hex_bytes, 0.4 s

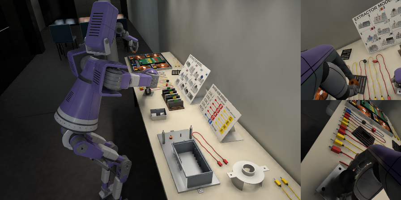R -71 840 1651, 1 100 0, 2 0 100, 47, tips 15 16 124, 24 78 126, 6 78 125, -10 40 62. L -164 516 1745, 0 100 0, -88 0 -48, 4, tips 16 -33 124, 16 -59 126, 6 -45 63, -10 -43 56. Base. Camera 883, -3 49 87, 100 6 0

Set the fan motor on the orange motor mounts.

5FE56B57A7FB7FE942AB980080080080080080080080080080080D7DB800800800800800800FFF800800800800800800800800800800800800800800800
